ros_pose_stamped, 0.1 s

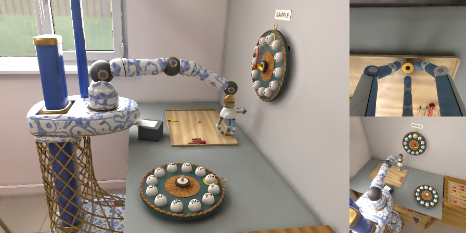R 709 31 25, 4 0 -100, -49 -87 -2, 33, tips 0 -25 146, 21 12 146, -22 12 146. Base. Camera 258 -1267 660, 11 92 -38, 99 -11 3
pose: {position: {x: 0.7095, y: 0.0310, z: 0.0253}, orientation: {x: -0.967, y: 0.252, z: -0.017, w: 0.006}}
gripper: {position: 0.0334}
thumb: {thumb_x: 0.0000, thumb_y: -0.0250, thumb_z: 0.1461}
index: {index_x: 0.0211, index_y: 0.0121, index_z: 0.1460}
middle: {middle_x: -0.0215, middle_y: 0.0124, middle_z: 0.1457}
base: {forward: 0.0000, left: 0.0000, turn_left: 0.000}

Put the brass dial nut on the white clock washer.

pose: {position: {x: 0.7097, y: 0.0302, z: 0.0202}, orientation: {x: -0.967, y: 0.252, z: -0.019, w: 0.007}}
gripper: {position: 0.0254}
thumb: {thumb_x: 0.0000, thumb_y: -0.0226, thumb_z: 0.1451}
index: {index_x: 0.0185, index_y: 0.0110, index_z: 0.1454}
middle: {middle_x: -0.0187, middle_y: 0.0107, middle_z: 0.1443}
base: {forward: 0.0000, left: 0.0001, turn_left: 0.000}
